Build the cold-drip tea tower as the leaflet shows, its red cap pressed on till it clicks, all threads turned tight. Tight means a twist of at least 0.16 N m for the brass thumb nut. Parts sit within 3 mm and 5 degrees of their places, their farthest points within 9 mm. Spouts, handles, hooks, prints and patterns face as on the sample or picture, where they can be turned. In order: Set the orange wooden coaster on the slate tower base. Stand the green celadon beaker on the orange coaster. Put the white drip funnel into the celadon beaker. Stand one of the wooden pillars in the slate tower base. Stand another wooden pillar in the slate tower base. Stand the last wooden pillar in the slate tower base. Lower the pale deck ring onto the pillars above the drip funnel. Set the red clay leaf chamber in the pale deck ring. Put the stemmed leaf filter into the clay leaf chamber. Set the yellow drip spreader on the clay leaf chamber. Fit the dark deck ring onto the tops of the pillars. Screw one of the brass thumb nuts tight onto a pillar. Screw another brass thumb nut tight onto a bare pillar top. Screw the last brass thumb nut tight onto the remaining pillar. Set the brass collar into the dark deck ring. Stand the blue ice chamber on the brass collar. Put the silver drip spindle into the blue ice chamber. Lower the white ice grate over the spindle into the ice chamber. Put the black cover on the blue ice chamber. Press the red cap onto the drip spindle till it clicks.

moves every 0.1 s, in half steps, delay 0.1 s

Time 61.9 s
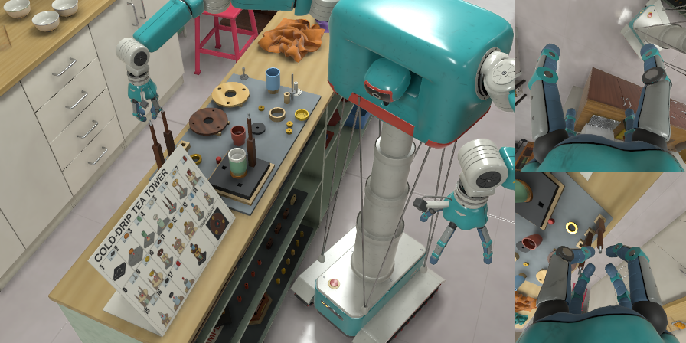C547 R407760554499600499414500551026t500481623i520500623m500520623r480500623e462688598 L589727411500600501431500573126t500573623i573500623m500427623r427500623e658692421

R500538500
R500536500
R502532501
R501518503
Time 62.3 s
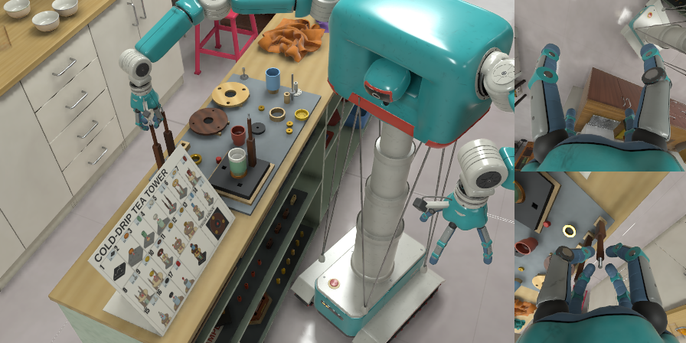C547 R407769554500600499414501551026t500481623i520500623m500520623r480500623e462692596 L589727411500600501431500573126t500573623i573500623m500427623r427500623e658692421

hold
hold
hold
hold
Rt500504500i496500500m500496500r504500500
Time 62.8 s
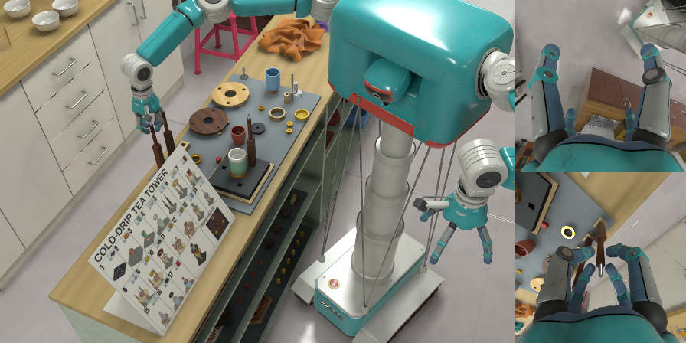C547 R407772554500600498414501551026t500481623i520500623m500520623r480500623e462694596 L589727411500600501431500573126t500573623i573500623m500427623r427500623e658692421

Rm500495500r505500500
Rt500505500i495500500r505500500
Rt500505500i495500500m500495500r505500500
Rt500504500i495500500m500495500r505500500
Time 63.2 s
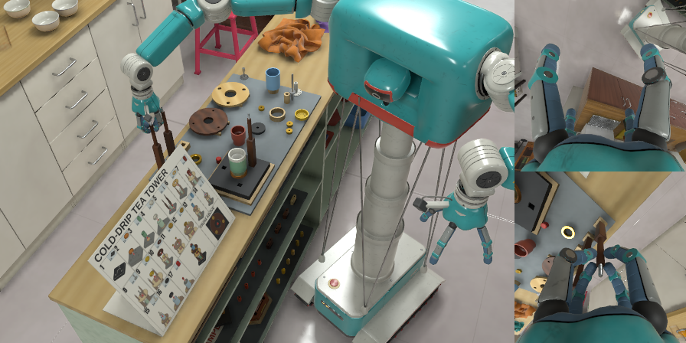C547 R407772554500600498414501551016t500486623i515500623m500515623r485500623e462694596 L589727411500600501431500573126t500573623i573500623m500427623r427500623e658692421

Rt500505500i495500500m500495500r505500500
Rt500505500i495500500m500495500r506500500
Rt500503500i495500500m500495500r506500500
Rt500501499i498500499m500498499r502500499
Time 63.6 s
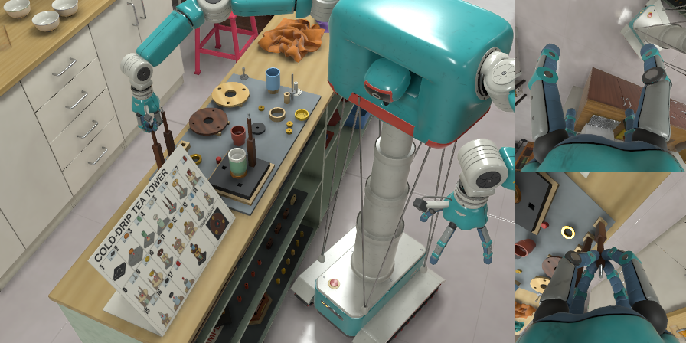C547 R407771554500600498414501551009t500489624i512500624m500512624r489500624e462694596 L589727411500600501431500573126t500573623i573500623m500427623r427500623e658692421

Rt500513492i481500488m500480488r519500488
Rt500524482i466500471m500466471r533500471
Rt500531474i460500458m500460458r540500458
R502494501i461500460m500461460
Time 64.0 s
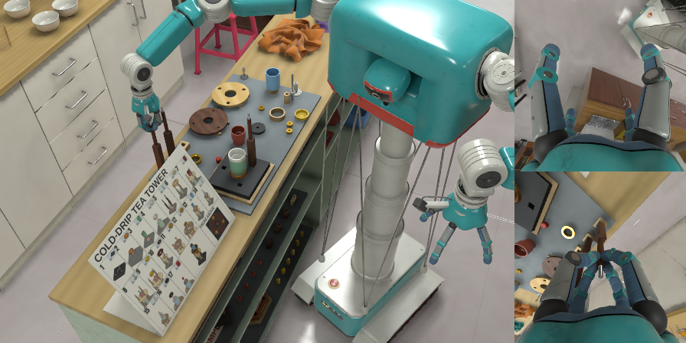C547 R407772554500600499414501551006t500491622i510500623m500510623r491500623e462694596 L589727411500600501431500573126t500573623i573500623m500427623r427500623e658692421

R502478501t500529475r538500460
R502462501r538500461
R504450502
R510452498
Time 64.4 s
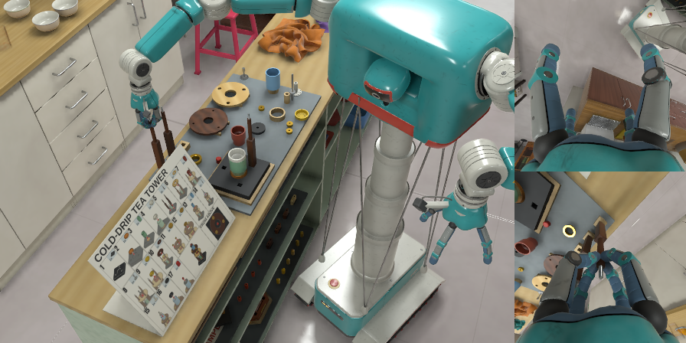C547 R407767554500600499414501551005t500491622i510500622m500510622r491500622e462692597 L589727411500600501431500573126t500573623i573500623m500427623r427500623e658692421

R525466478
R545486456501502498500
R563494440e503480488
R577496437500502500500e503474488
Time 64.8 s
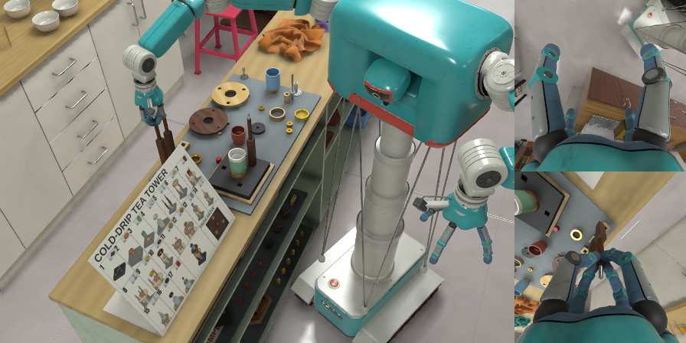C547 R414762548501600499415501552005t500491622i510500622m500510622r491500622e462687598 L589727411500600501431500573126t500573623i573500623m500427623r427500623e658692421

R590496447500504500500
R597498461
R601498478498504499500
R605496489
